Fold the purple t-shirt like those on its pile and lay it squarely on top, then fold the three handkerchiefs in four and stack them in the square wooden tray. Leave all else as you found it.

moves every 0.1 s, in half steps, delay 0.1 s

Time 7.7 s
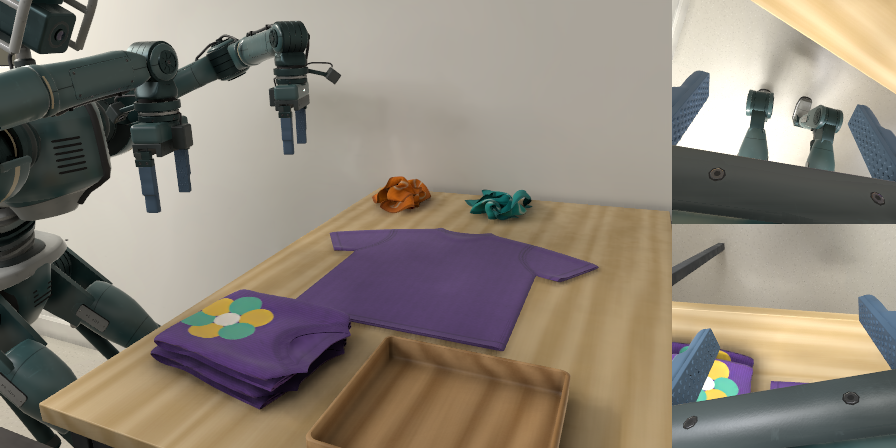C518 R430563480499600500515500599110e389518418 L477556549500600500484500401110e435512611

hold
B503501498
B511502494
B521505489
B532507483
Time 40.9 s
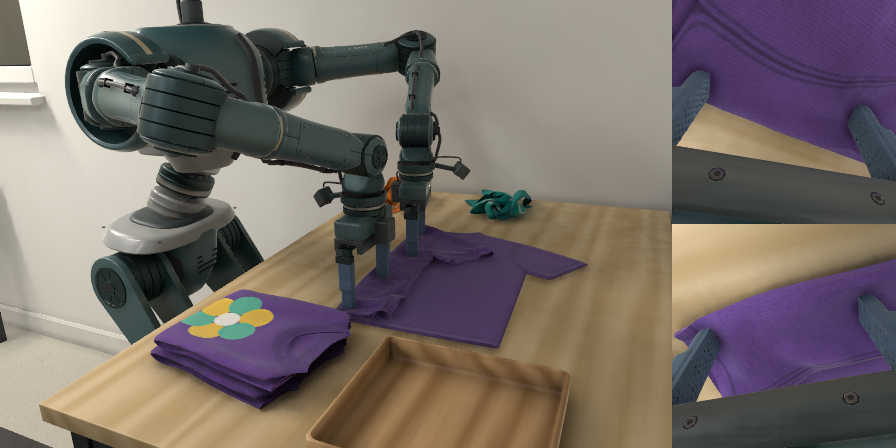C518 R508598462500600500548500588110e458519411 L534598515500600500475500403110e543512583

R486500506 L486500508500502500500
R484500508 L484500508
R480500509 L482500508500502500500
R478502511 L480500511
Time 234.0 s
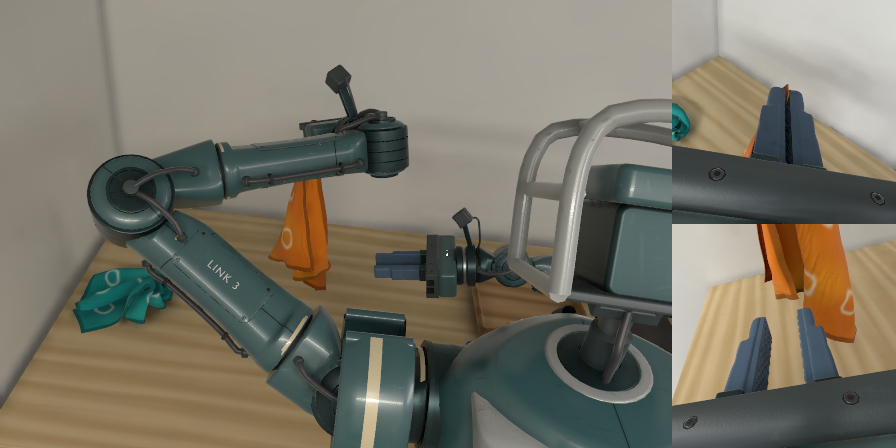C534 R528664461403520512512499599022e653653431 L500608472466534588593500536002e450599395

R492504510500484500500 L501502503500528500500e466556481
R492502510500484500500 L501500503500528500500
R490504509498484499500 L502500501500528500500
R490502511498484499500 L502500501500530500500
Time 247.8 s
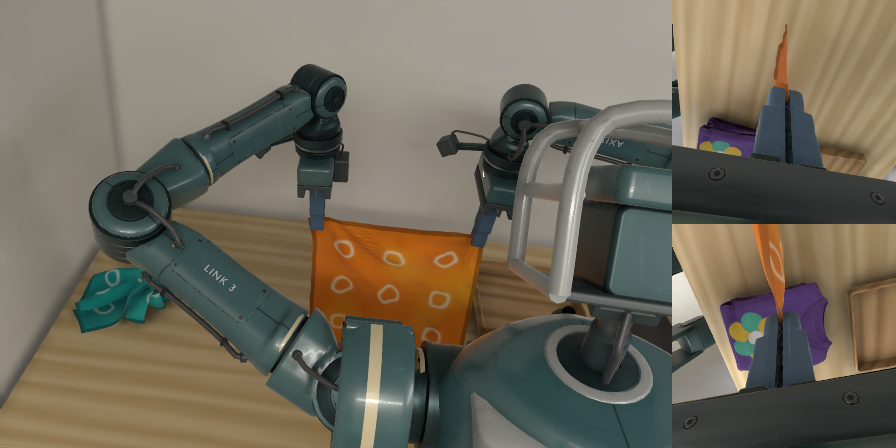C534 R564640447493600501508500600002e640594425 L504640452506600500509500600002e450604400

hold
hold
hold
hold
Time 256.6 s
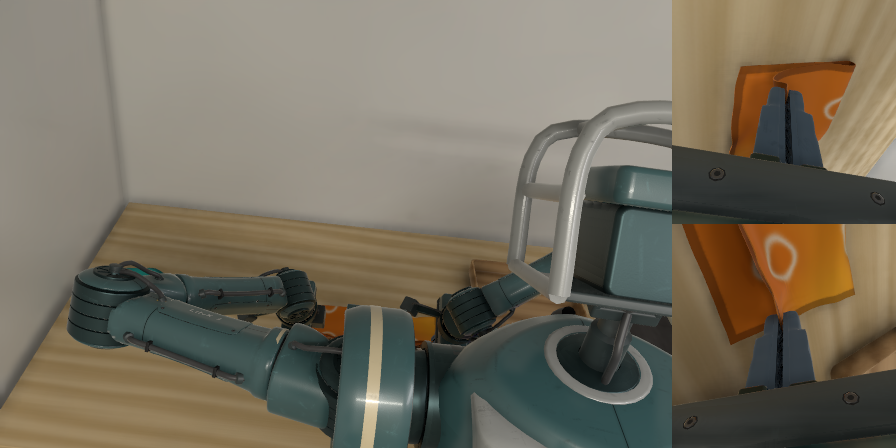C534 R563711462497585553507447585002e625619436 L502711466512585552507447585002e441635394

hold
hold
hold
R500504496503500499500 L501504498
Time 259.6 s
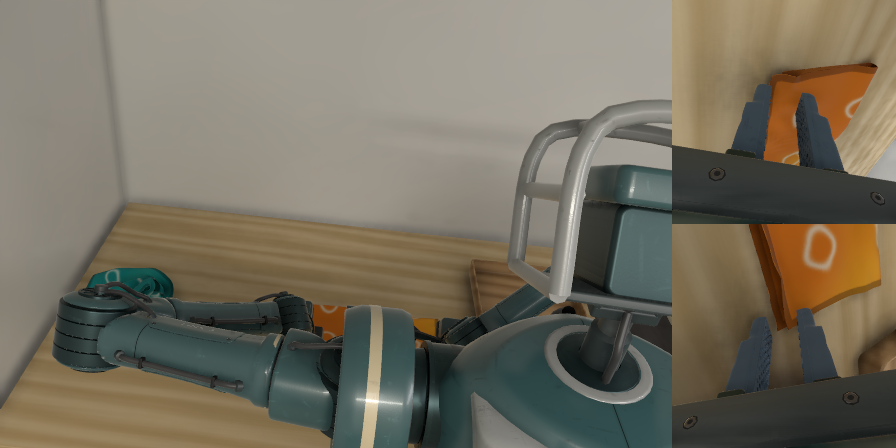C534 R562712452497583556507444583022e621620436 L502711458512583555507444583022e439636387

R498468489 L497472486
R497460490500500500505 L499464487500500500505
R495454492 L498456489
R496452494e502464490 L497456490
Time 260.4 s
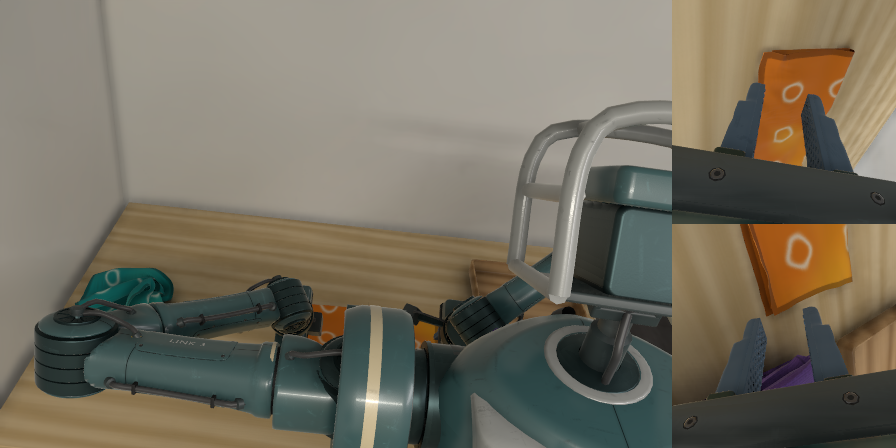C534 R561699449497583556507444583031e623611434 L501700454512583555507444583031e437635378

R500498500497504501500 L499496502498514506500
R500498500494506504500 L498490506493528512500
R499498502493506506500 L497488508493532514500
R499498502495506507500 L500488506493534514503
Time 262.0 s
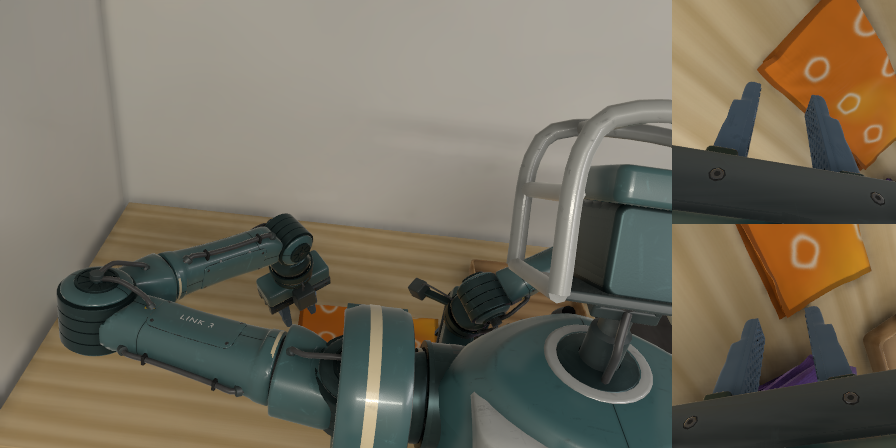C534 R560698449491590543528461588034e632614435 L500692459512596526588478543037e440631392

R497500501493506506500 L501494509492532516500
R498500499493506506500 L501496509494532515503
R500498500493506506500 L501496509494532515500
R497498501493506506503 L502498507493534514500
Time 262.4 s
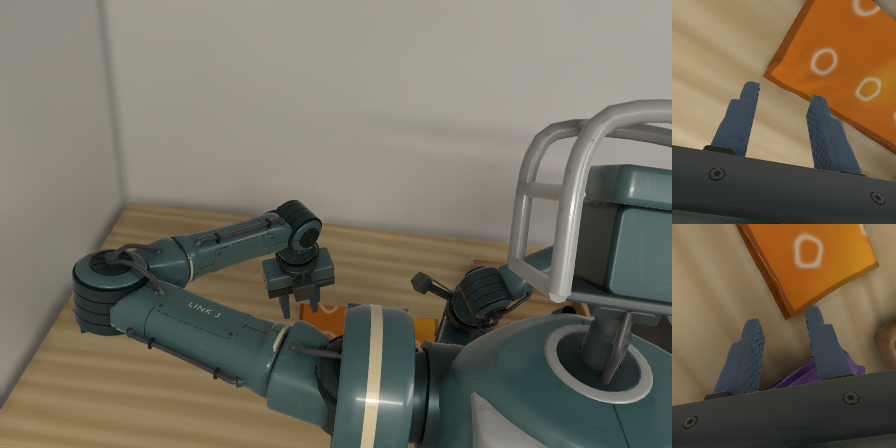C534 R560698449489592538534467588034e634615435 L500691461506598519597490521040e443629399

R497498501493506506500 L501498509493534514500
R497500501493504506500 L499500508494532515500
R497500501495504507500 L501500509498534510500
R497500501495506507500 L501500509499536502503
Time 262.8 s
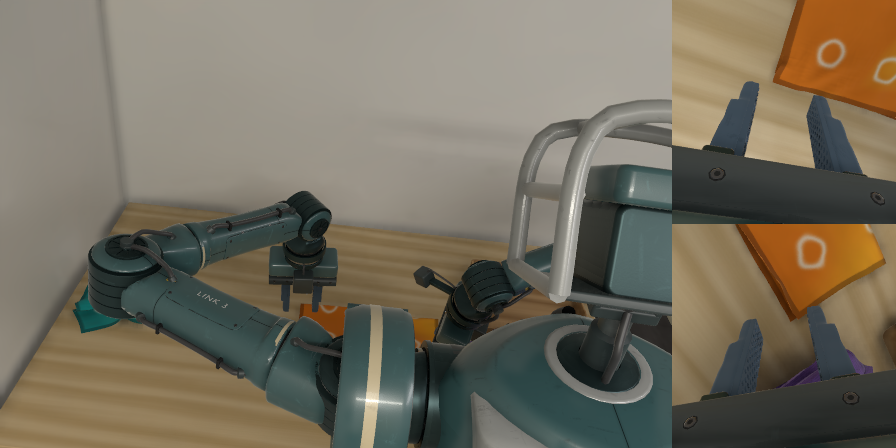C534 R559698450486593535539473588037e636616435 L500691463501599514600500496040e445628404

R498498499493506506500 L503500510501538498500
R497498501493506506500 L503500510503538499500e502492501
R497500501493506506500 L505500510503538499500e503494503
R496500500493506506500 L504498512501538498500
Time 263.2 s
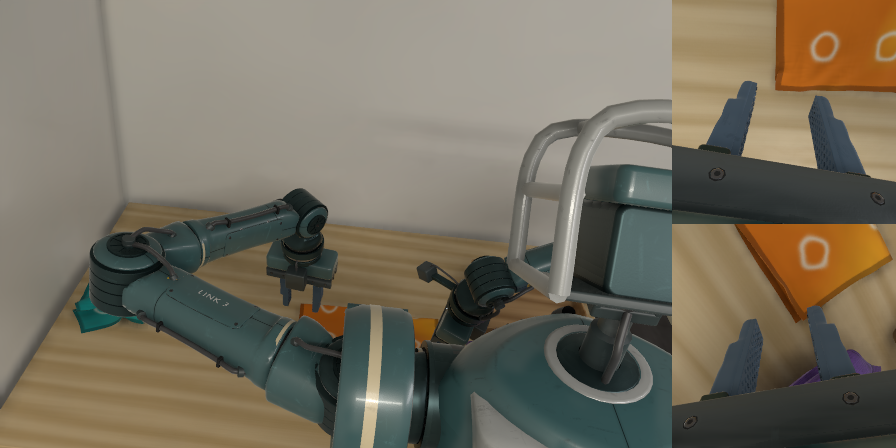C534 R559697450483593532543478587037e637617435 L501691465505599514596499471043e445628404

R496500500493506506500 L502500511501538498500
R497500501493506506500 L504500512503538499500
R497500501493506506500 L507500511503538499503
R497500501495504507503 L507500511500538500500
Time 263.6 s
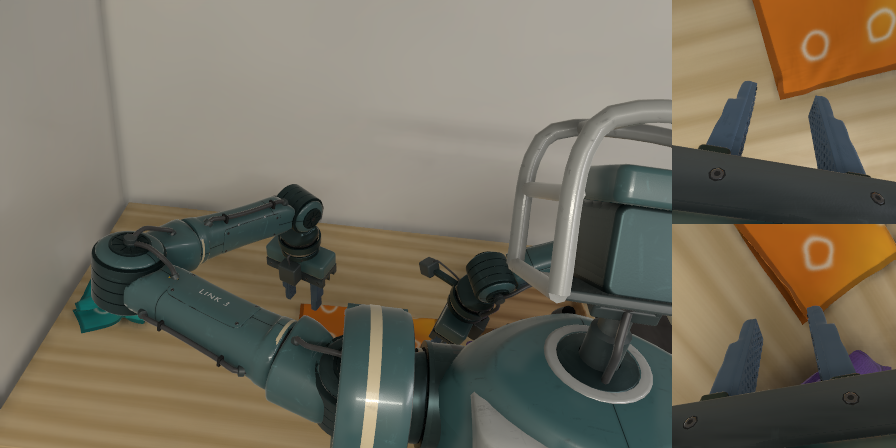C534 R558697450480594527549485586037e639619435 L502691468511599513582499443045e446628405

R496500500495504507500 L506500513500538500500
R496500500493506506500 L506500513501538498500
R497500501493506506500 L508500512503538499500
R497500501493506506500 L507500511503538499500
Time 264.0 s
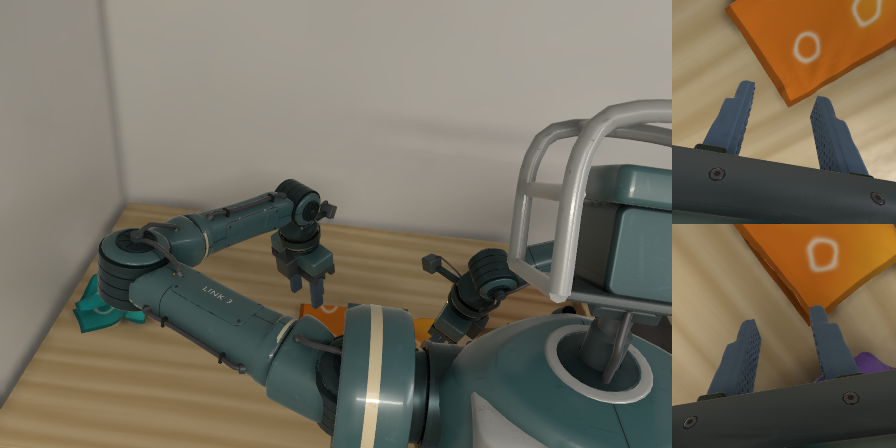C534 R557697450477594524552491585040e641621435 L504691470515598510562499422046e447628407

R497500501493506506500 L507500511501538498500e510492514
R496500500493506506500 L508500512501538498503e510492514
R496500500493504506500 L508500512503538499500
R495500502495506507503 L508500512503538499500
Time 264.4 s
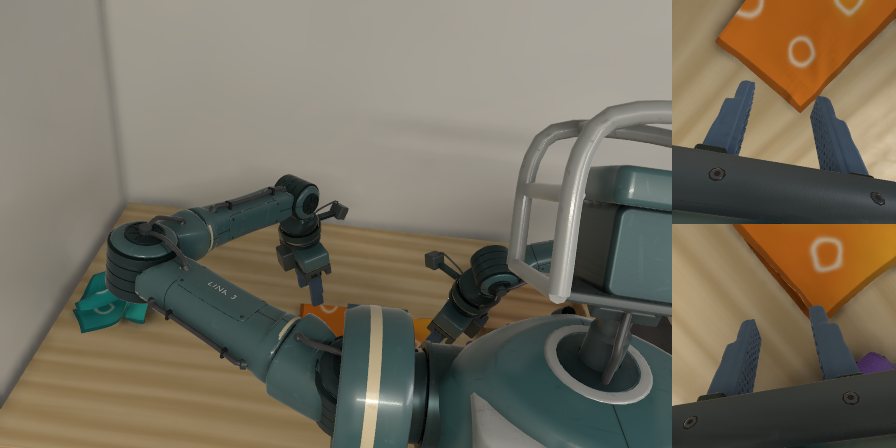C534 R556697450473594520556498583040e643623435 L505691473518598507538499407049e449627410

R495500502496514505500 L508500512501538498500
R493502502497520501500 L508500512500538500500
R490502503498522499500 L509502510500538500500
R487502506498522499500 L509500510503538499500
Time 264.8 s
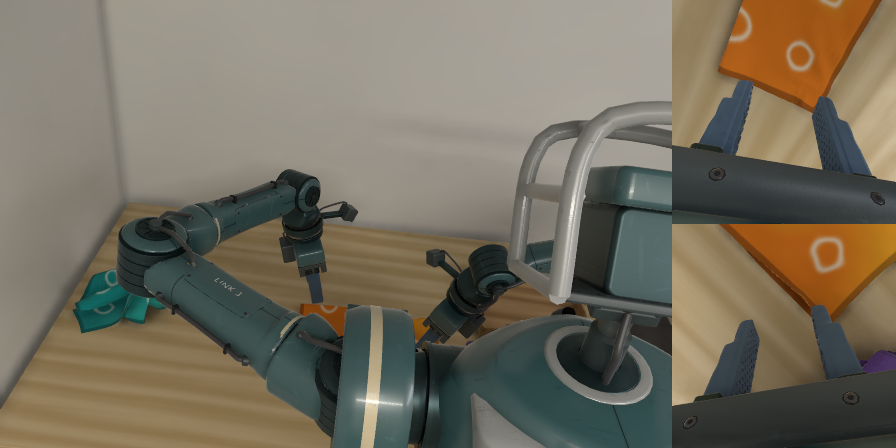C534 R555698451474594522566501575043e641624436 L507691475520598501510499401049e452628414

R486502508498524499500 L509500510501538498500
R486504508499524497503 L512502509499538497503
R482504508498522499500 L514504509498538499500
R482504508500522500500 L514504507500534500500
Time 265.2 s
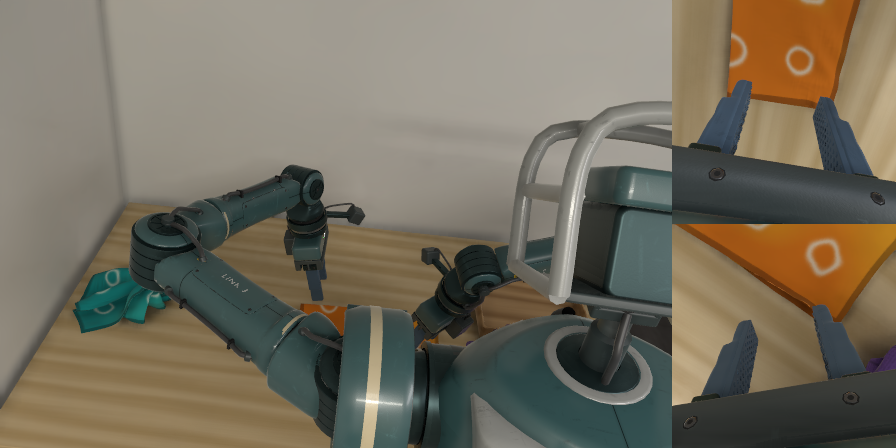C534 R551698452479595525578501562046e635624437 L509691477521598495482499402052e455629418

R490502505500514500500 L511502506500520500500
hold
hold
L501500498500500500500
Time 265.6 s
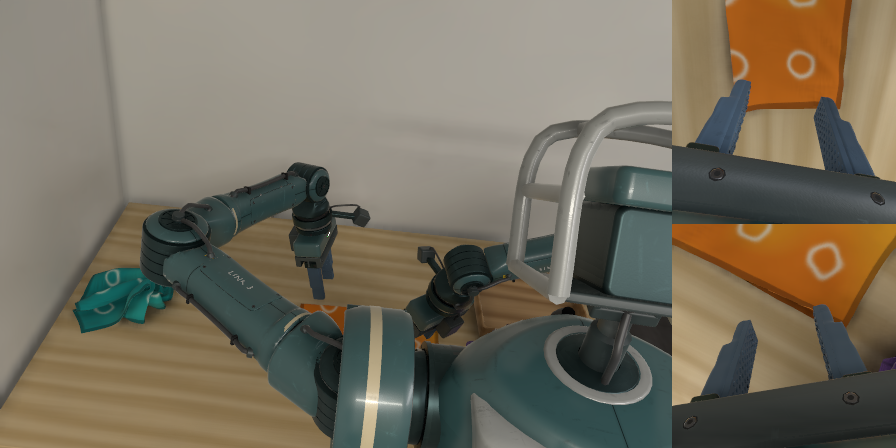C534 R550699453481595526582501557046e633624437 L511692478521598493473499404052e457629420

hold
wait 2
R492504505500510500500 L507504505500516500500e512494513
R481506510498520499503 L516506508498530499500
R477508511498524499500 L522508510499536497500
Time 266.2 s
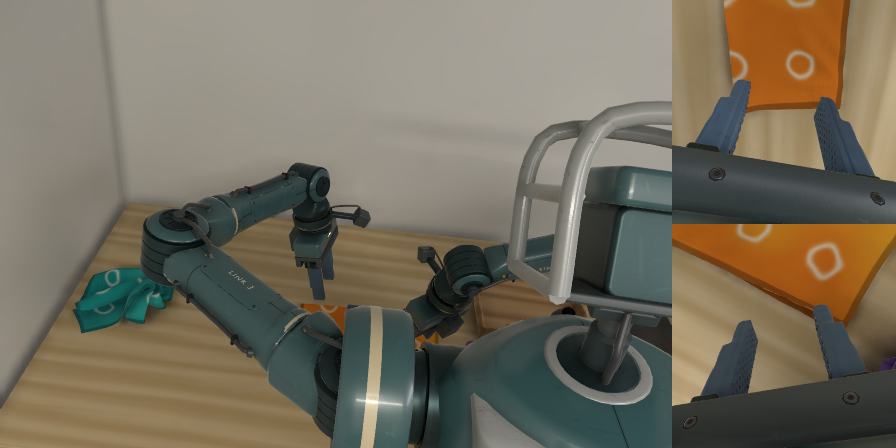C534 R549699454482595527585501553046e630625437 L512692478520598492465499406052e459628422

R479506511498524499500 L523510508499538497500
R479506511498522499500 L524510509498538499500
R477508511498522499500 L526512510498536499500
R479510511498524499500 L524514509500536500500
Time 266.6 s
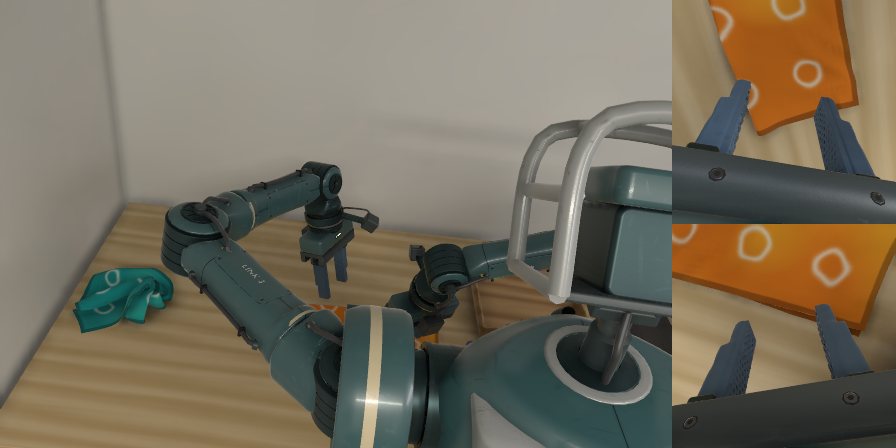C534 R544700456488595528592501538049e622627437 L517694480518597485441498419052e465630428

R479508511500524500504 L525512507501538498500
R481508512500522500500 L525514507499536497500e533504525
R481510512498522499503 L525514507498536499503
R481510510498524499500 L525516507498536499500
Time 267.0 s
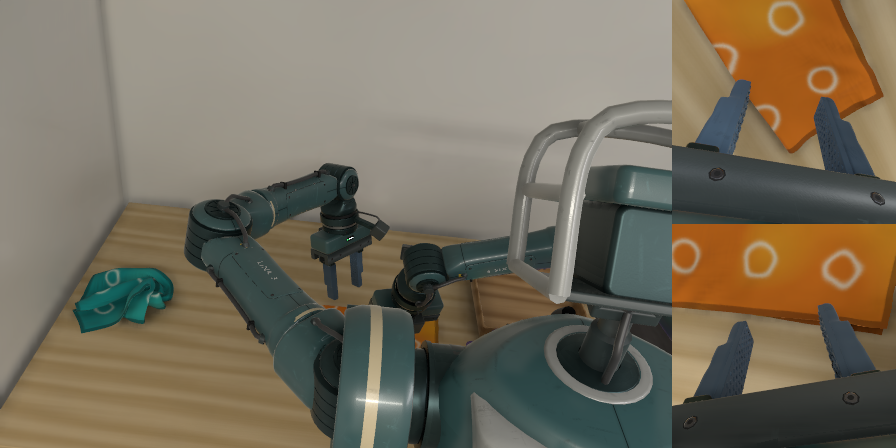C534 R540702459493596529598501521053e615629436 L522697482514597480421499438052e472632433

R482510508498524499500 L525516507498536499500
R485510507498524499500 L523516506500536500500
R486510508500524500503 L523516506501538498500
R489510507500522500500 L520518503499536497500
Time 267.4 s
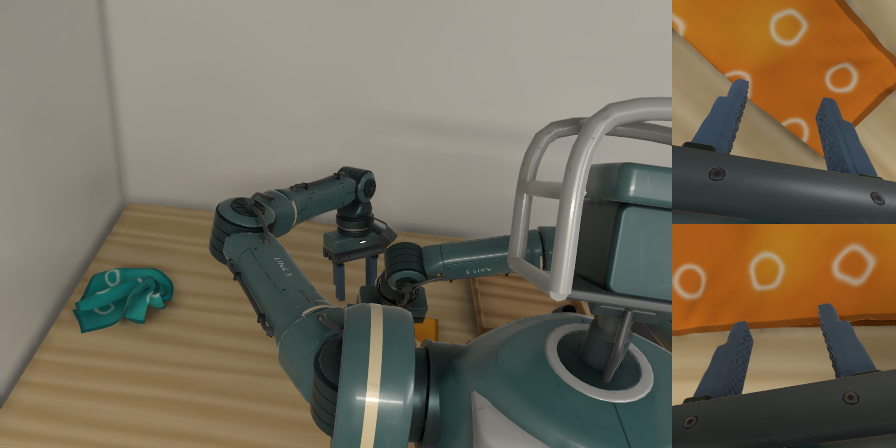C534 R536705460499596528600500503056e608631435 L528701483508597476407499462055e479634438

R490510505498520499500 L518518504498536499500
R492510504498514499500 L518518504498536499500e533506514
R492512504e487504495 L516518502498538499500e530504511
R494512504 L512518502500536500500e526504510
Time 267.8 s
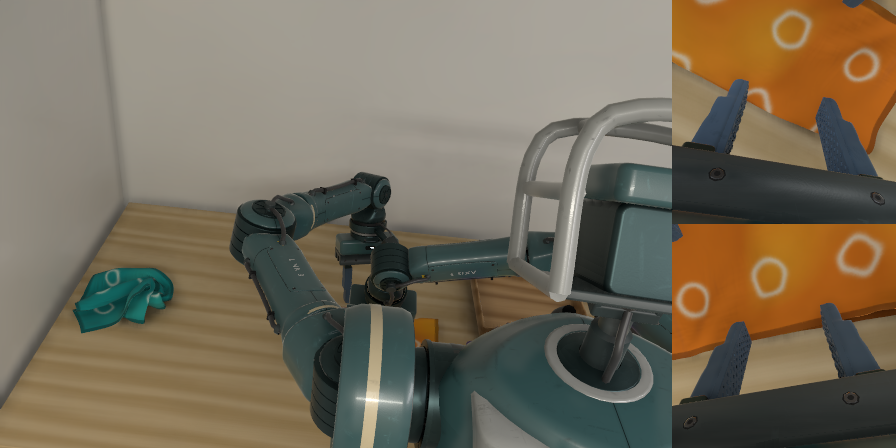C534 R534707461503596527600500491056e604634433 L532705484503596473401499489055e486636441

R494512504 L510518502501534498500
R496518500 L507522498498522499500
R495518502 L507522498
R497518501 L504524500
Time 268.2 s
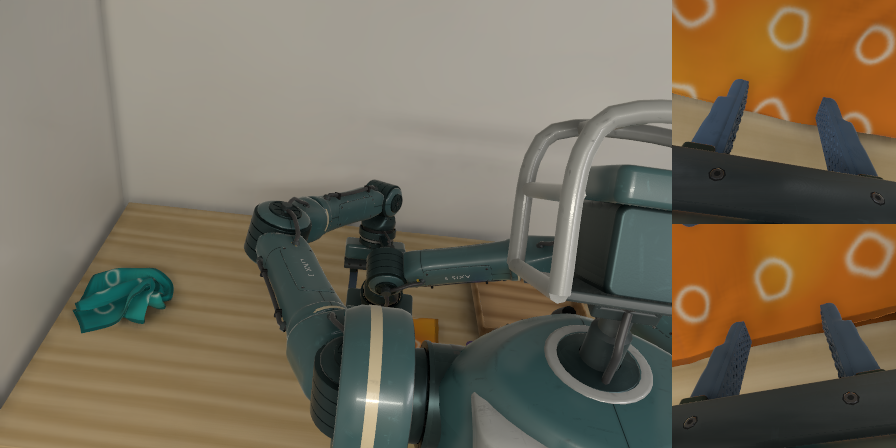C534 R533710462503596527600500491056e602635433 L534709484497596472400500509055e490638442

R497516501 L504524501
R499510502 L502516501
R500504500 L500506500
hold
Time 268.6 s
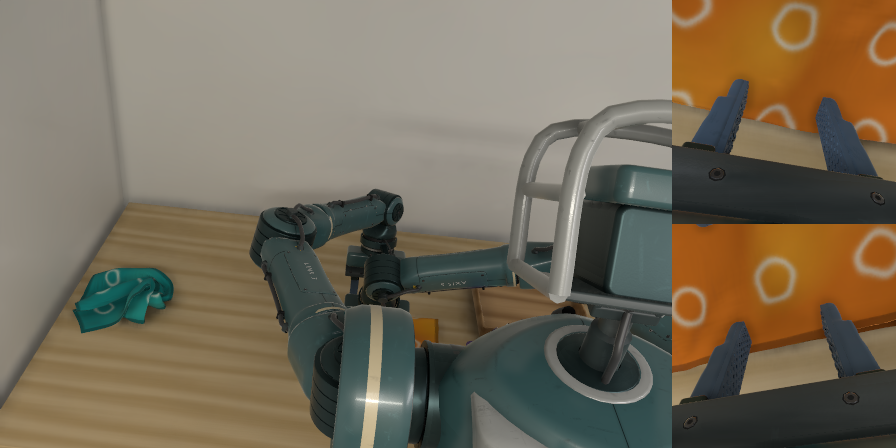C534 R532713462502596527600500491056e601637432 L534713484497596472400500509055e491640442

L500500500
R500502500 L502502501
R501512503 L502510501
R501522503 L503520499
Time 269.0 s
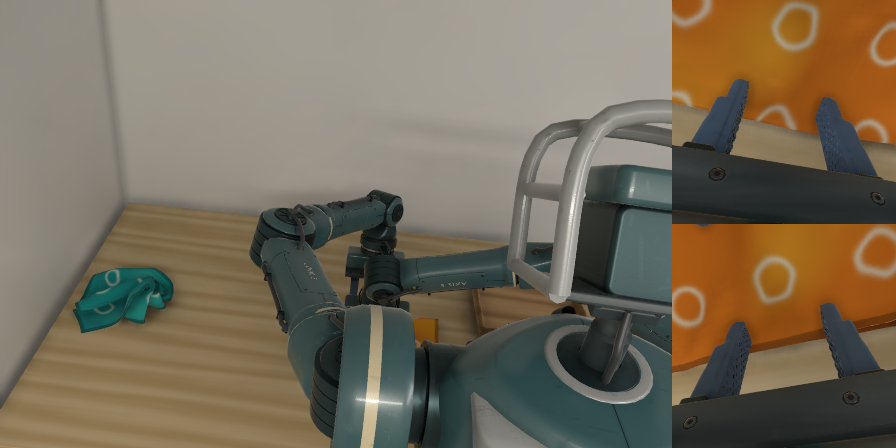C534 R532714462502596527600500491056e601637432 L534714484498596472400500509055e491641442

R500522500 L503520499
R500516500 L502514501
R500508500
hold
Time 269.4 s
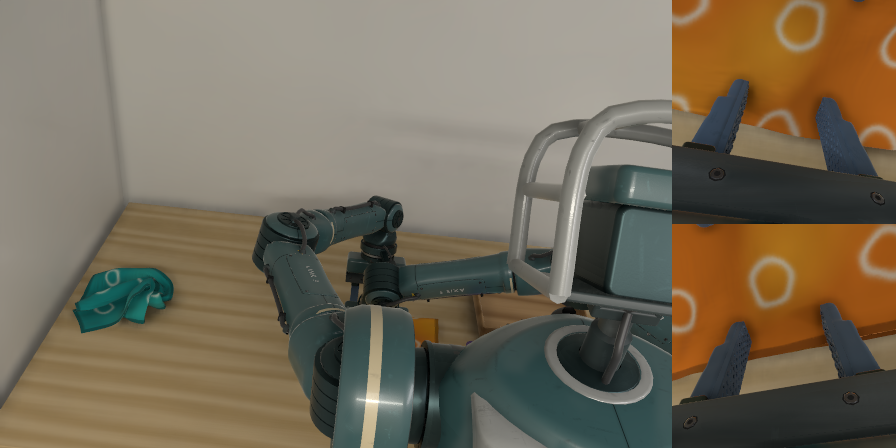C534 R533717462502596527600500491056e601639432 L535716484498596472400500509054e492642442

hold
R500504500500500500490 L500504500500500500490
R500504500500500500490 L498504499502500501490
hold
hold
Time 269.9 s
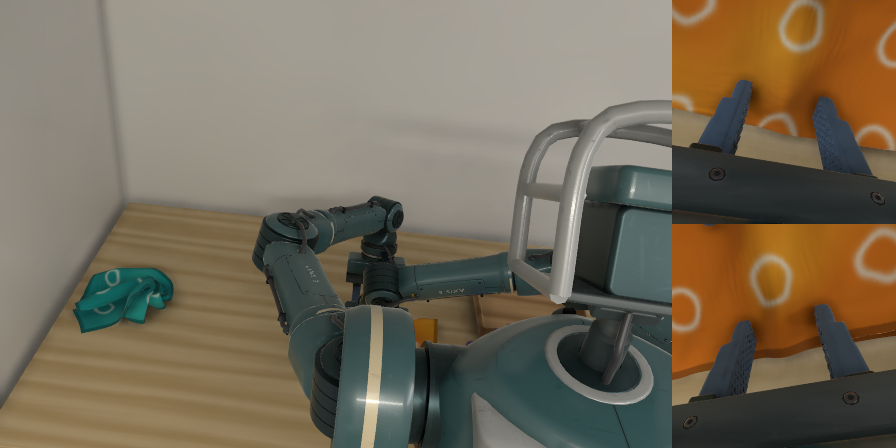C534 R533717462503596528600500491046e601639432 L535716484498596473400500509045e492642442

L498504499500500500503
R500504500500500500490 L498504499500500500493
R500504500500500500490 L500504500499500502490
hold
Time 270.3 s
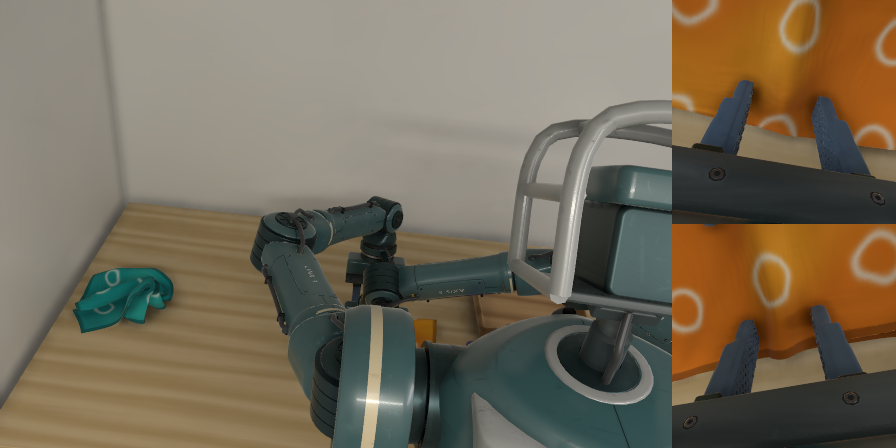C534 R533717462503596528600500491036e601639432 L535716484498596473400500509040e491642442

R500504500499500502503
hold
R502506501498500499490 L497504501500500500490
R502506501498500499490 L497504501500500500490
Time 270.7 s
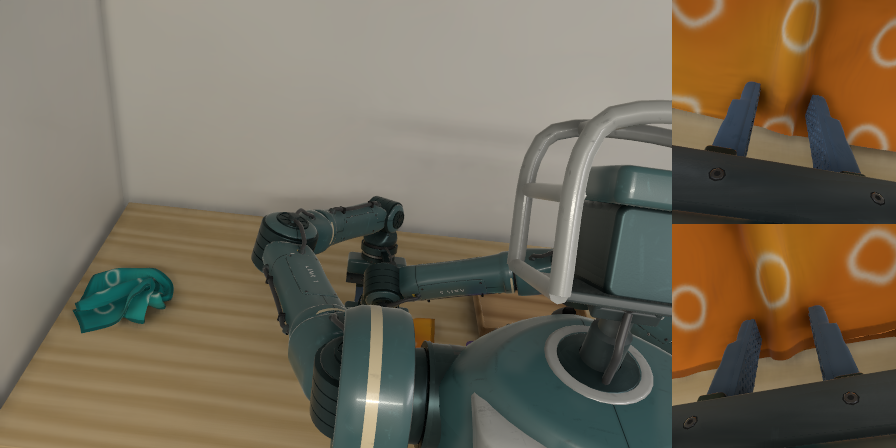C534 R532717462502596528600501491039e601639432 L535716484497596473400500509038e492642442

R500504500500500500500
L498504499500500500503
hold
hold
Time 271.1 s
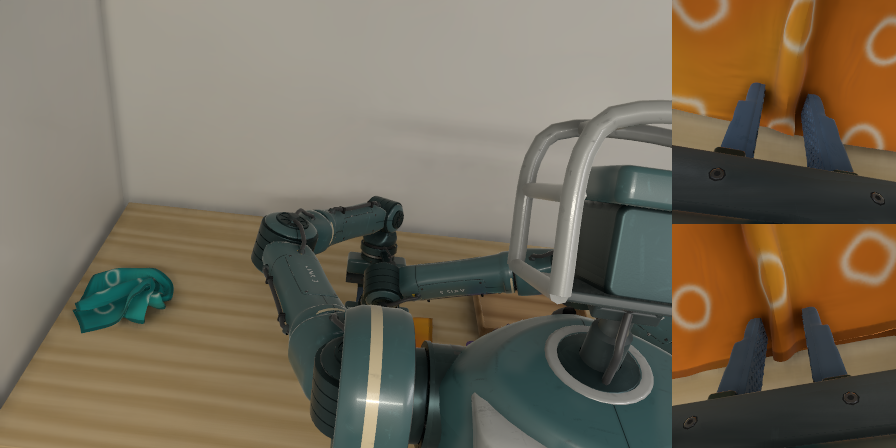C534 R533717463502596528600500491029e601639432 L535716484498596473400500509031e491642442

R500504500500500500490 L500504500499500502490
R500504500500500500490 L498504499499500502490
R500504500498500499495
R498506499498500499503
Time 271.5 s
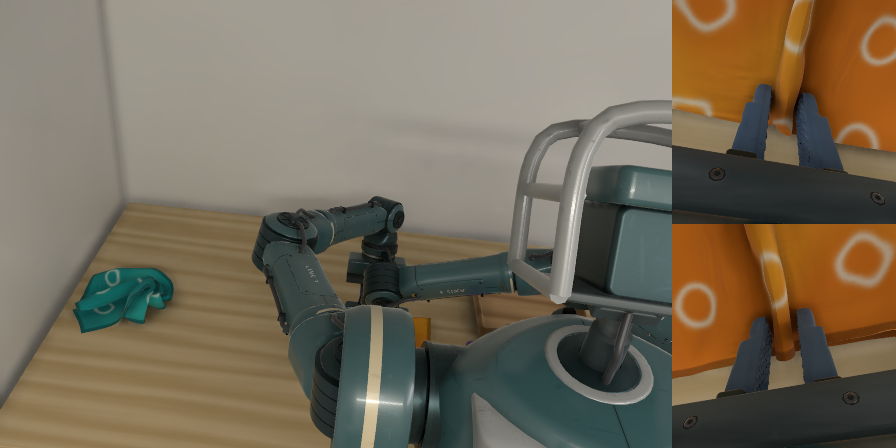C534 R533717463502596528600500491020e601639432 L535716484497596473400500509021e492642442

hold
R501504498
R501504498500500500490 L497504501500500500490
L497504501500500500490
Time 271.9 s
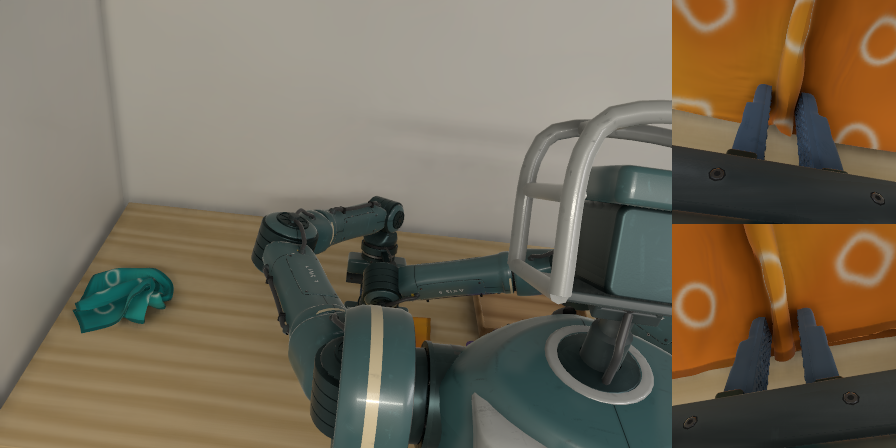C534 R533717462503596528600500491022e601639432 L535716484497596473400500509017e492642442

hold
L498504499500500500503
R500504500499500502494 L498504499500500500497
hold
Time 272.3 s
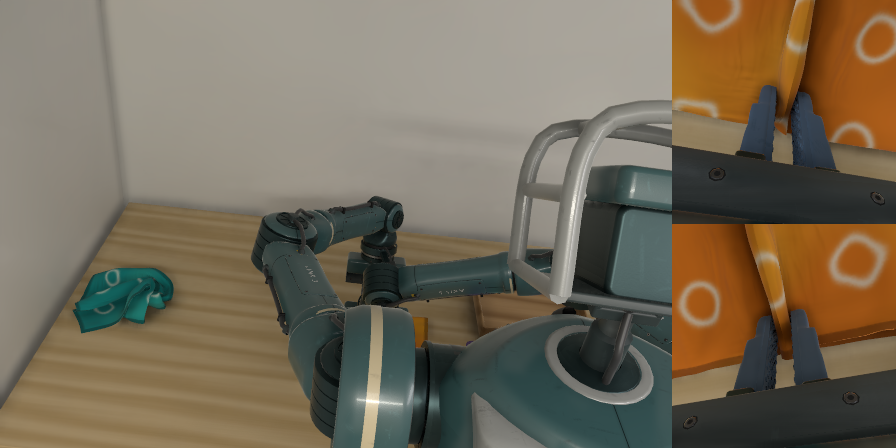C534 R532717462503596528600500491009e601639432 L535716484498596473400500509014e491642442

L500502500500500500493
R502502501498500499495
R501500498 L499500502
R501500498
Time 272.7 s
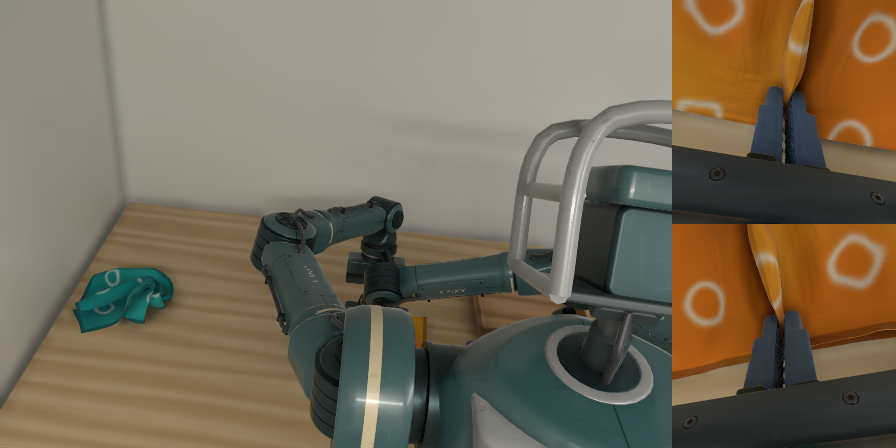C534 R533717463502596527600500491003e601639432 L535716484498596473400500509005e491642442

hold
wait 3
R500488500 L500490500
R500476500 L500478500
R501468498 L499470502500500500495
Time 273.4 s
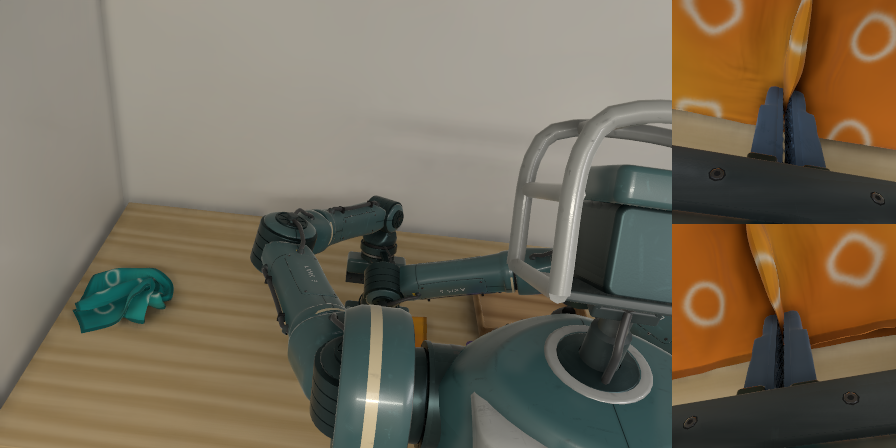C534 R533715462502596527600500491003e601638433 L535715484498596473400500509004e491641442

R501468498 L500468500
R500466500 L500468500e497476501
R500464500 L499466502
R501464498 L499466502
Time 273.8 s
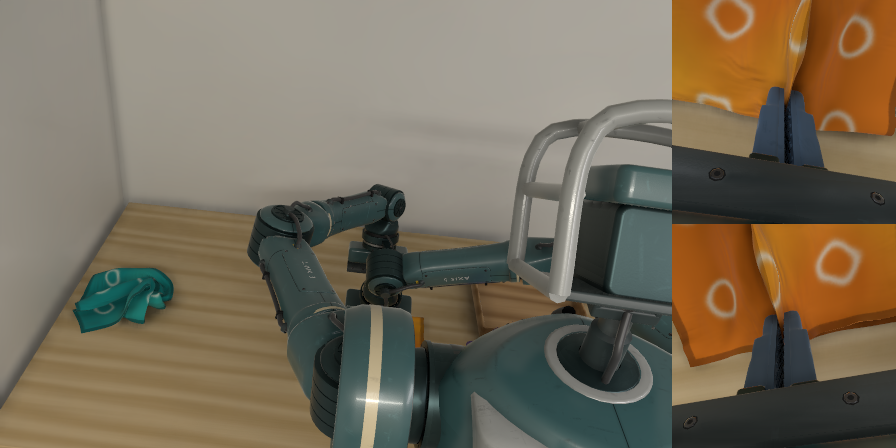C534 R533708462502596527600500491003e603633433 L535708484498596473400500509003e490637442

R501464498 L499464502
R501460498501498498500 L499458502500496500500
R503456499503494499500 L501454503502494501500
R504450500503492499500 L502452501503492499500
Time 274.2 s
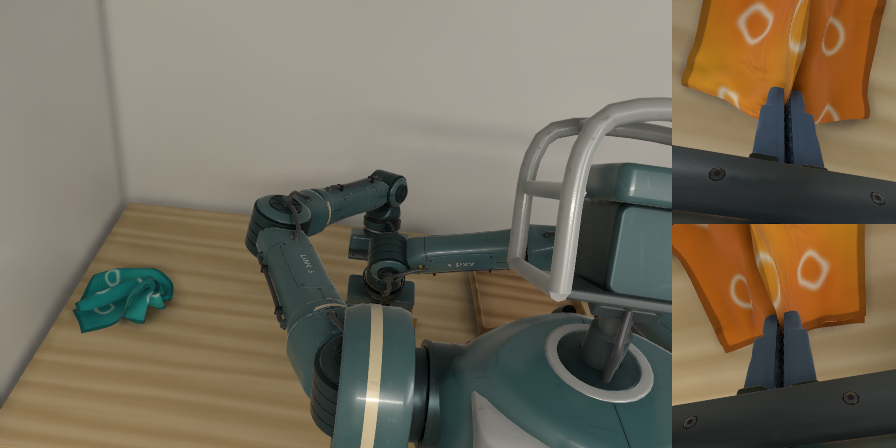C534 R533700462502596528600500493003e604628433 L535699484498596473400500507003e489633442

R507448498502492501500 L504450501503492499500
R509450499502494501500 L503448503503492499500
R510452502503494499500 L505450504502494501500
R512454502501492498500 L504454506504494501500e503470499
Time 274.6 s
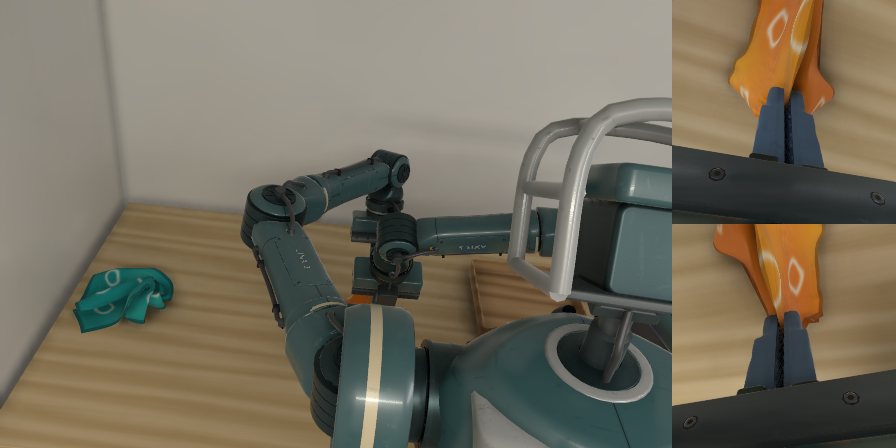C534 R535689463501595530600500498003e608622434 L535689484500597474400501502003e487628441

R513460500501490498500 L505460504504490500500
R518466502503482499500 L507464505505482498500
R522472504505474498500 L508470507506472496500
R529474508506468496500 L512476509508468496500
